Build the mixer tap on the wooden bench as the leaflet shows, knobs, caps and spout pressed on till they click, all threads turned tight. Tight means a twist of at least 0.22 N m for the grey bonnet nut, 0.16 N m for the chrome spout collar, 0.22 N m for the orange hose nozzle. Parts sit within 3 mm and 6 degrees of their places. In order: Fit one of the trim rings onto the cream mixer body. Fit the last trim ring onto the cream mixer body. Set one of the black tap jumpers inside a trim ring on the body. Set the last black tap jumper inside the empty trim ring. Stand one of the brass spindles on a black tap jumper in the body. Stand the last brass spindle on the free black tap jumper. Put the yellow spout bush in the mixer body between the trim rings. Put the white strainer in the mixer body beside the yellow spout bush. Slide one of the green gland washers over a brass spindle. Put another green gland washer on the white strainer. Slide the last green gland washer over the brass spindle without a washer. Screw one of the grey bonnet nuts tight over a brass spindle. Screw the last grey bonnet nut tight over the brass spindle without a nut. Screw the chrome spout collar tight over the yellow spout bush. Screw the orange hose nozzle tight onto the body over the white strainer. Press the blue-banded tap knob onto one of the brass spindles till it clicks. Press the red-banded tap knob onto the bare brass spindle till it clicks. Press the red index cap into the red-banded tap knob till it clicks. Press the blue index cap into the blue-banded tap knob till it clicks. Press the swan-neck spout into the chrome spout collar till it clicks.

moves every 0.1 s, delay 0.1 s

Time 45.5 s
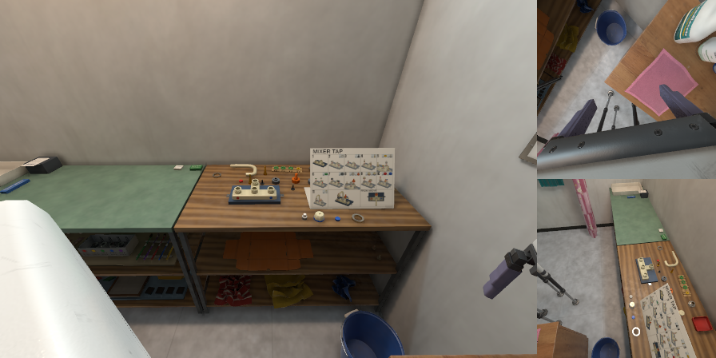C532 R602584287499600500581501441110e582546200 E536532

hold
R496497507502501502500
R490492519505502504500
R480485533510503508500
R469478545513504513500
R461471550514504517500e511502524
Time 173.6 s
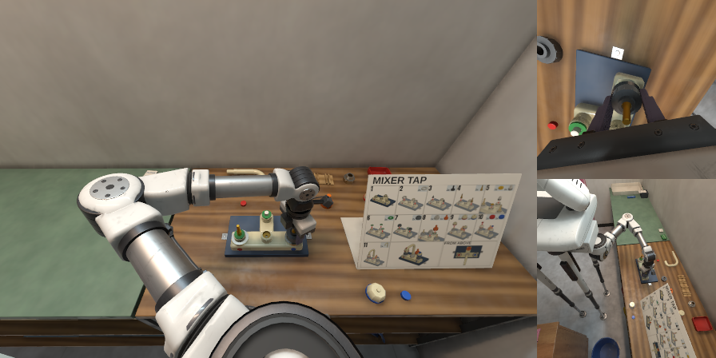C545 R518641332501600501544500410047e433568303 E511545

hold
hold
hold
hold
R500500500500476500500e499504500
R500500500500453500500
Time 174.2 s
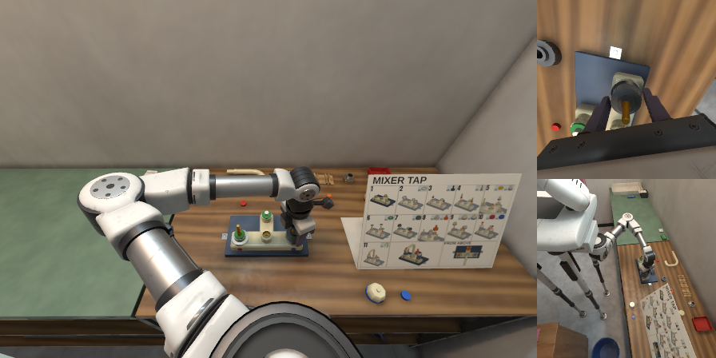C545 R518641331500600501546501411056e433569303 E511545

R500500500500443499500
R500500500500443499500
R500500500500442500500e499504500
R500500500500442500500
R501501501501443500500
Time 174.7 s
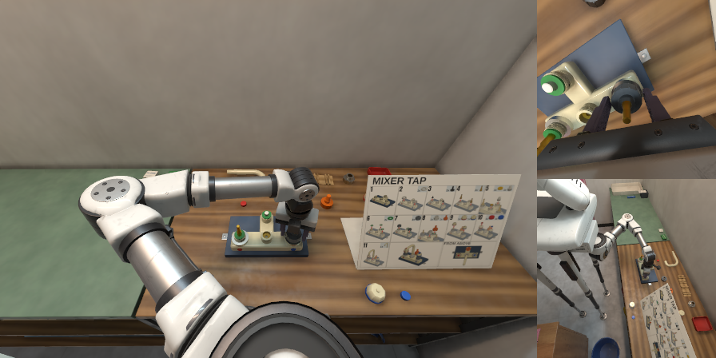C545 R518642331501600500600500495056e433571303 E511545

R500500500500443500500
R500500500500442500500
R500500500500442500500e500505500
R500500500501443500500
R500500500501443499500
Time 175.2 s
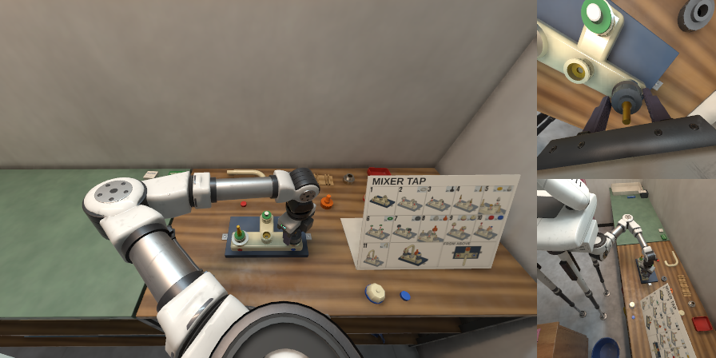C545 R518642332500600501554500584056e433572304 E511545

R500500500500442499500
R500500500500442499500e499506499
R500500500500442500500
R500500500500442500500
R500500500500443500500e499504500
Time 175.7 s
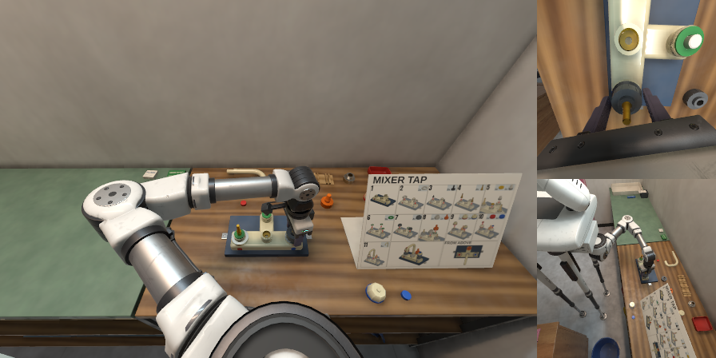C545 R518641331500600501453500588056e433572303 E511545

R500500500500443500500
R500500500500442500500
R500501500500442500500
R500500500501443500500e498506499
R500500500501443500500
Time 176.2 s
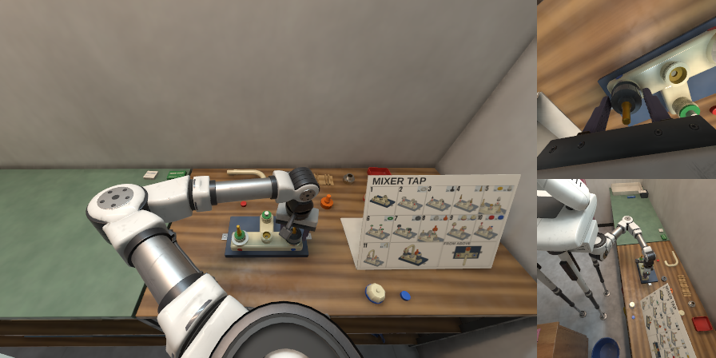C545 R517642332500600500400500502056e433576303 E511545

R500500500500442500500
R500500500500442500460
R500500500500443500460
R500500500501447500460e499508499
R500500500501466500500
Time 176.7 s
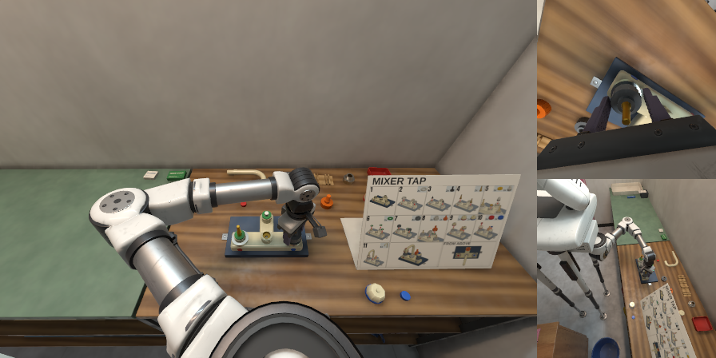C545 R517642332500600500448500415056e432579303 E511545

R501500500500487500500
R500500499500497500460
R500500499500504500490
R500500499499524500490
R500500499499545500490
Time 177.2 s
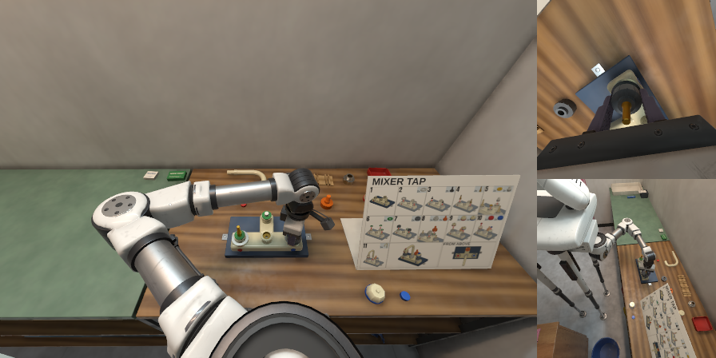C545 R518643332500600501461501408046e432579303 E511545

R500500499499556500500
R500500499499559501500
R500500499499559501500
R500500499499558501500e500497501
R500500499500558501500
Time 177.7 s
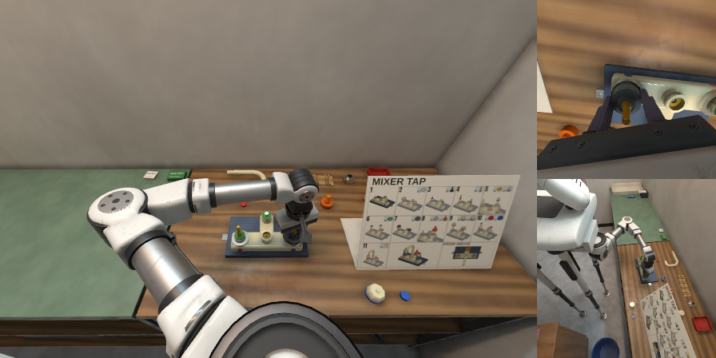C545 R518643332501600501401501485046e432577303 E511545

R500500499500559501500
R499500499500559502500
R499500499500558502500
R499500499500558502500e501496502
R499500499501559502500
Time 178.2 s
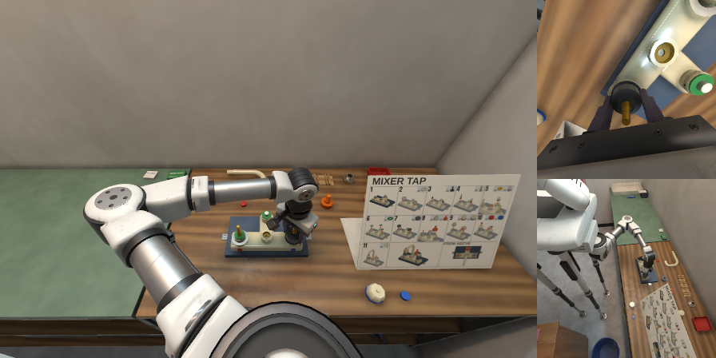C545 R518642332502600500439501579046e432574303 E511545

R499500499501559501500
R499500499501558501500e502496501
R499500500501558501500
R499500500501558501500
R499500500501558500500
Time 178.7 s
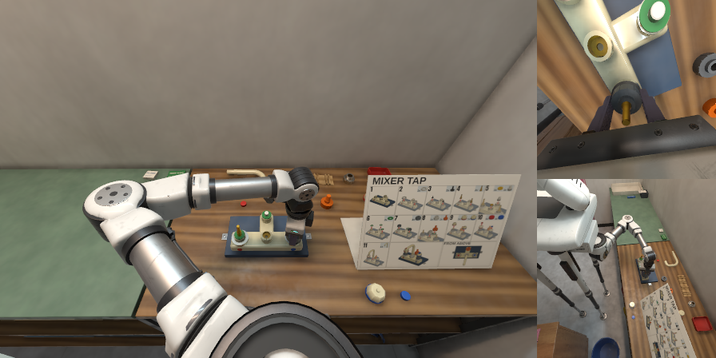C545 R518642331501600500540500592046e433572303 E511545

R500500500501558500500
R500500500501559500500e499499499
R500500500501559500500
R499500500500558500500
R499500500500554500500
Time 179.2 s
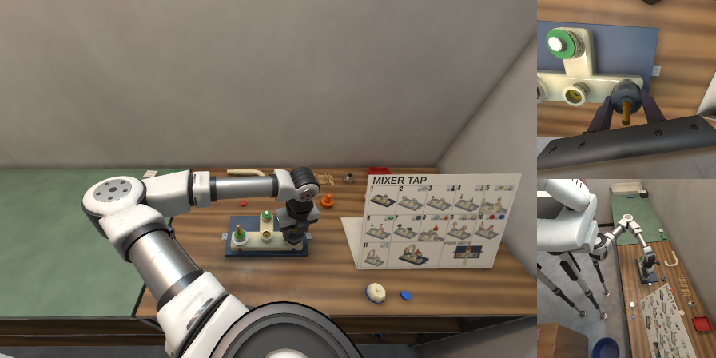C545 R518642332500600501600500509046e433570304 E511545

R500500500500535500500
R500500499500515500500
hold
hold
R500500500500503500510
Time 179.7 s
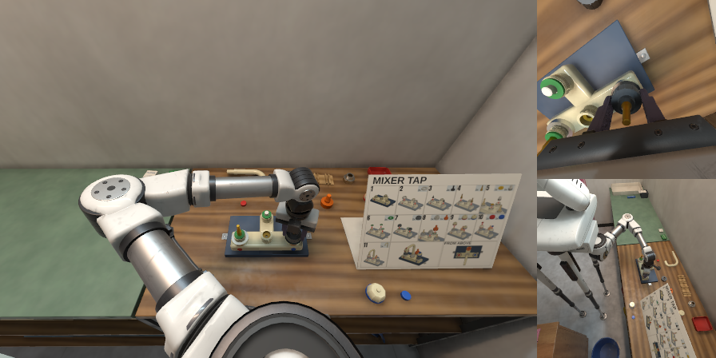C545 R518642332501600501595500470046e433569303 E511545

hold
hold
hold
hold
hold
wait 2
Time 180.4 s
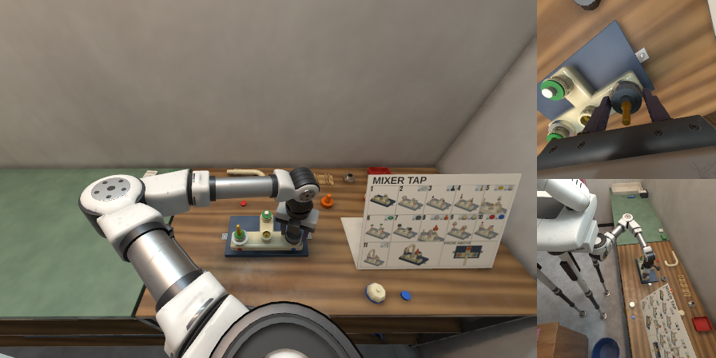C545 R518642332501600501595500468056e433569303 E511545

R500491500
R500481500
R500467501
R500458504500498500505
R502463511500490500500
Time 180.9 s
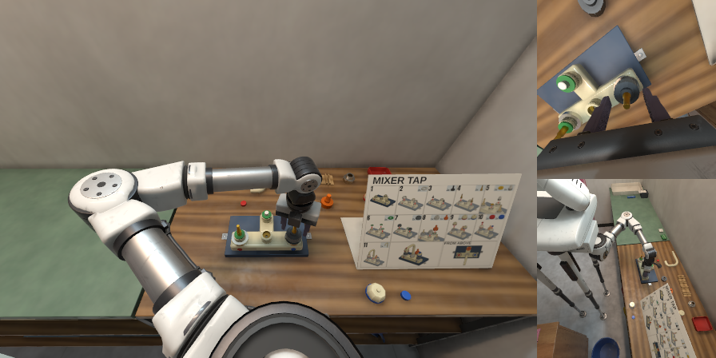C545 R518629332501600501595500469056e433563302 E511545

R504478519500482500500
R506497530499478500500
R507510537500478500500
R507516534500479500500
R505515528500478500500
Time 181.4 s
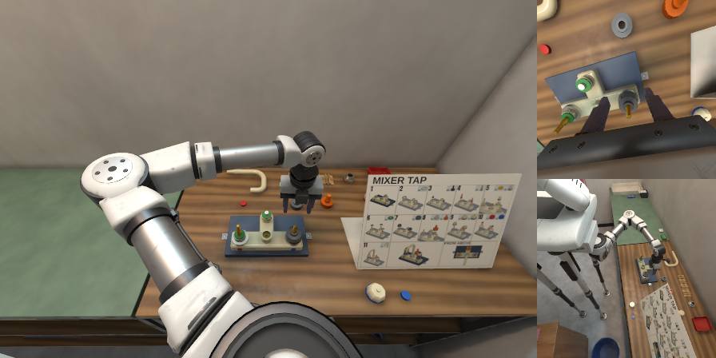C545 R520627347500600500600500505061e439561309 E511545

R504514524500474500500e510509512
R504514523501472500500e511509512
R505516523501471500500
R505516524501471500500
R504517526501471500500
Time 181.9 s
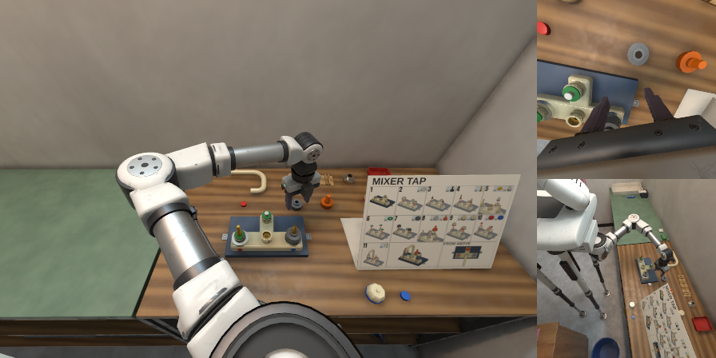C545 R523636360500600500585500553061e446566315 E511545

R505518527501471500500
R506520528501470500500
R505521527501472500500
R503520518500482499500
R502518509500492499500
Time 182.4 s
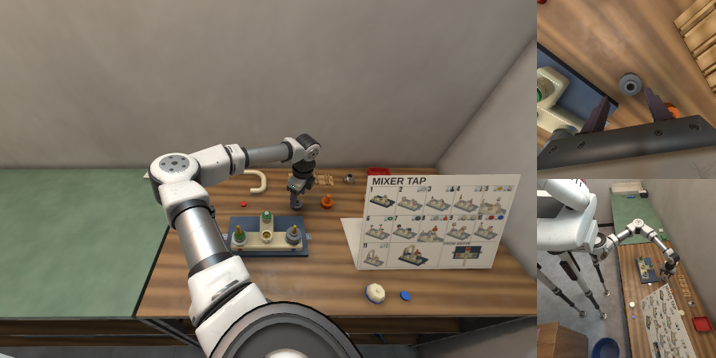C545 R525647373500600500551500586061e453572321 E511545

R501511503
hold
R500500500
hold
R500500500
R500505500
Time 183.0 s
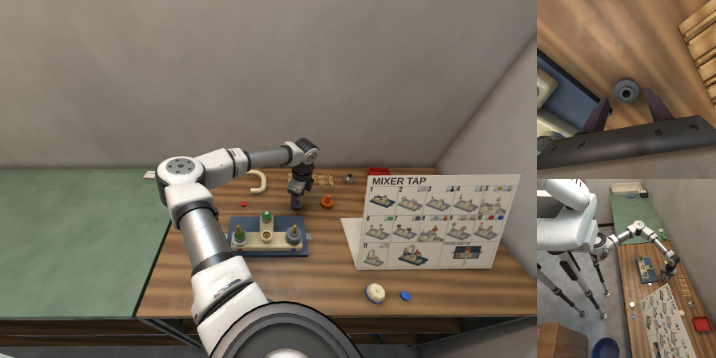C545 R525650374501600501549499587061e454573322 E511545

R500510500
R500515500
R500518501
R500516501
R500512500
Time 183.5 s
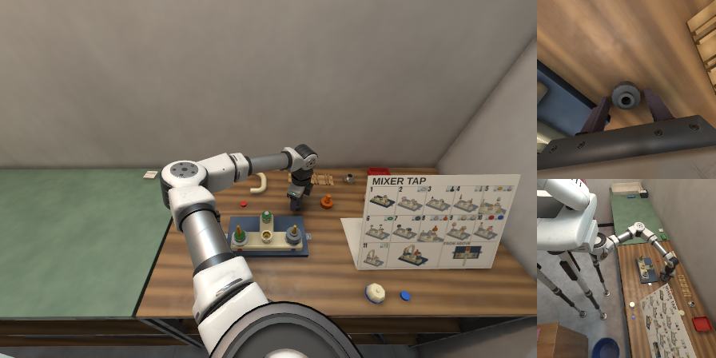C545 R525657374501600500549499587061e455577322 E511545

hold
hold
R500500500500499500460
R500500500500499500460
R500500500500500500460
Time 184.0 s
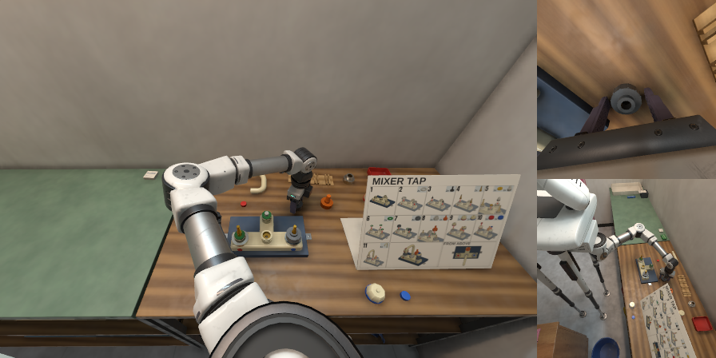C545 R525659374501600500548499588061e455578322 E511545

hold
R500500500500500500460
R500500500500500500490
R500500500500500500490
R500500500500500500490
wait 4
R500493500
R498484498500499500500
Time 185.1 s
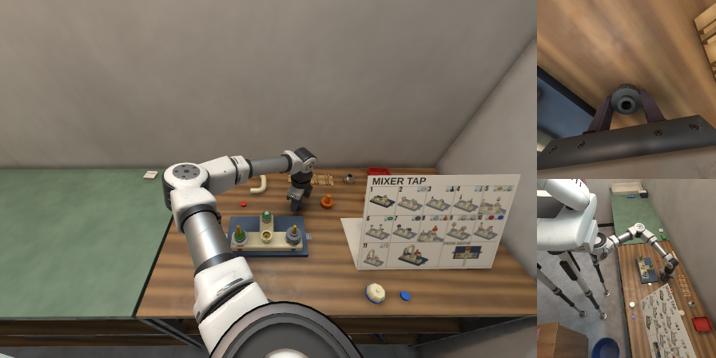C545 R525658374501600501548499587045e455577322 E511545

R490475492500495500500
R481471484500489500500
R475470478500485500500
R471472475500483500500
R470473475499482500500
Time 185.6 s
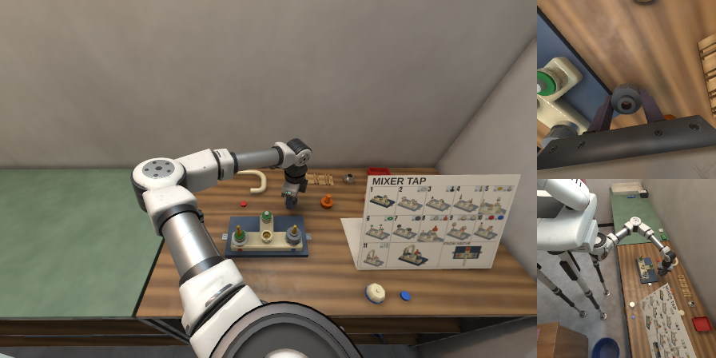C545 R515643365501600502530498595045e443568313 E511545

R470474474499481500500e471486470
R471475475499481500500e473487469
R471477476499482500500
R472479477499482500500
R474481478500482500500
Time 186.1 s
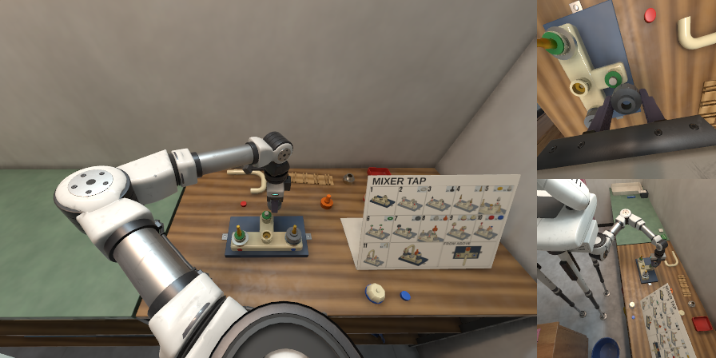C545 R500630352501600501496499600045e430560297 E511545

R476483479500482500500
R476485480500482500500
R473486477499484500500
R469487474499485500500
R467492472500485500500
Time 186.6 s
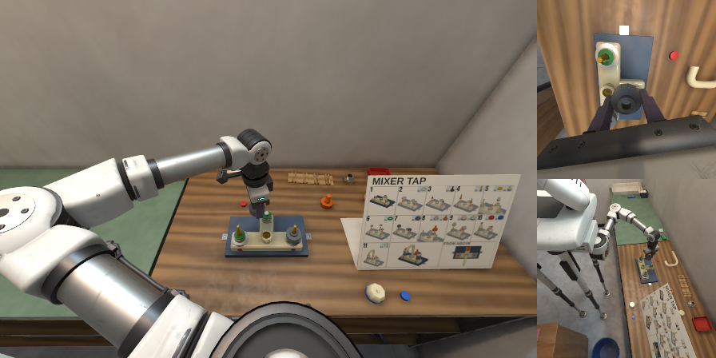C545 R486622340501600501465499594045e421554278 E511545

R468498472500484500500
R476505480500488500500
R486509489499493500500
R495507496499497500500
hold
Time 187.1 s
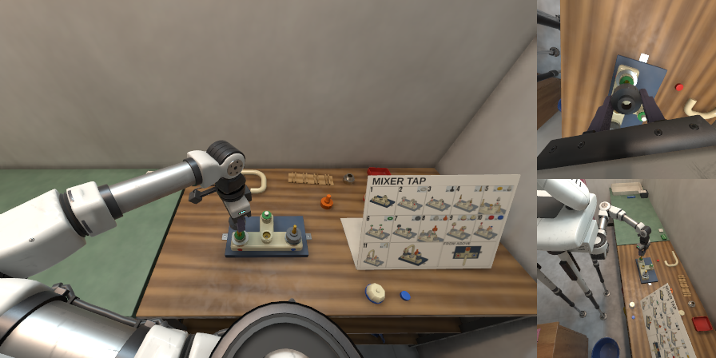C545 R475624331501600501449500586045e416554263 E511545

hold
R500506500
R500512501
R500516501
R500519501
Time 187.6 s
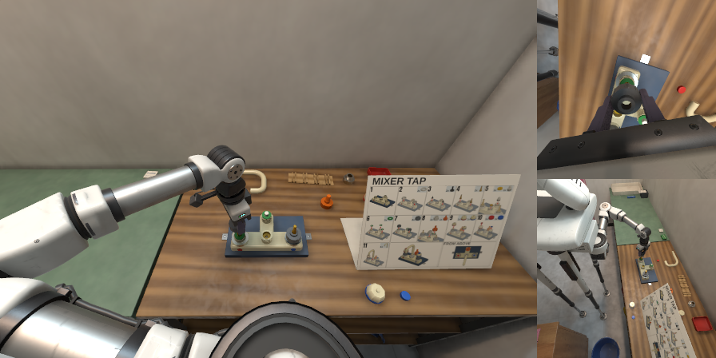C545 R475628331501600501449500586045e416556264 E511545

R500524500
R500527500
R500525500
R500519500501499500500
R499511500
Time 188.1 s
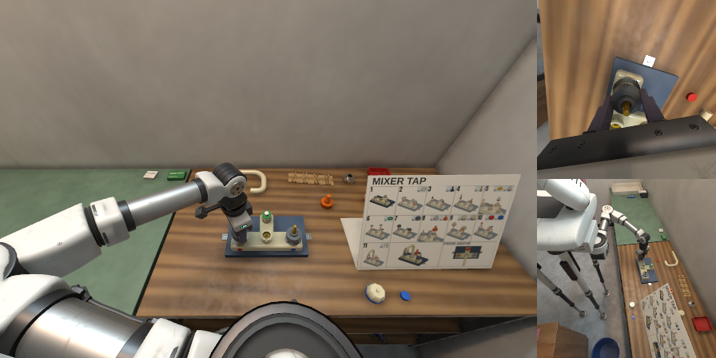C545 R475640331501600501449500586045e416561266 E511545

R500504500500500500500
hold
hold
R500501500500522500500
R500501500500544500500
R499501500500553500500
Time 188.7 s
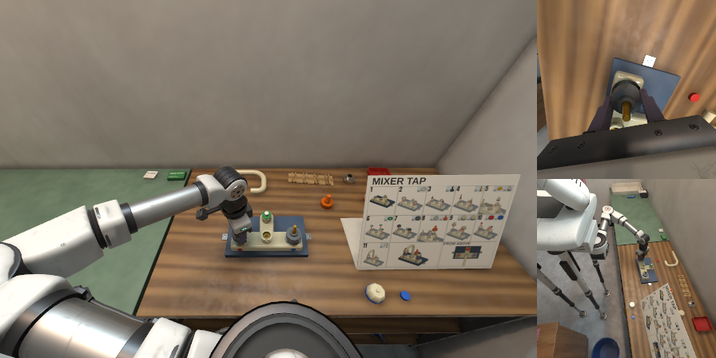C545 R475641331501600501458499591045e415562266 E511545

R499501500500553500500
R499501500500553501500e500505501
R499501500500554501500
R499501500500554500500
R499501501500554501500
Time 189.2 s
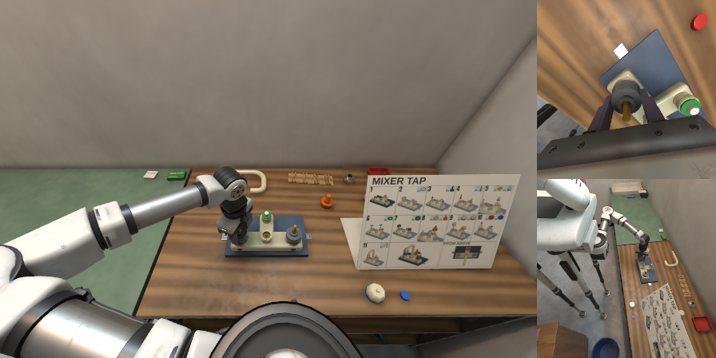C545 R475641331501600501559499581045e415563266 E511545

R499501501500554501500
R499501501500554500500
R499501501500554501500
R499501501500554501500
R500501501500554501500
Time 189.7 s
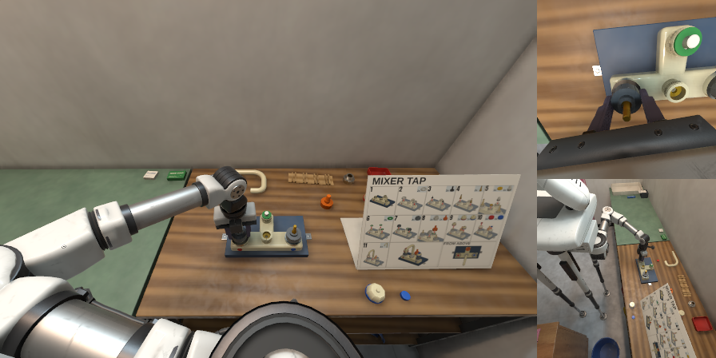C544 R475641331501600501600499496045e415563266 E511545

R500501501500551501511e500505502
R500501501500533501500
hold
hold
hold
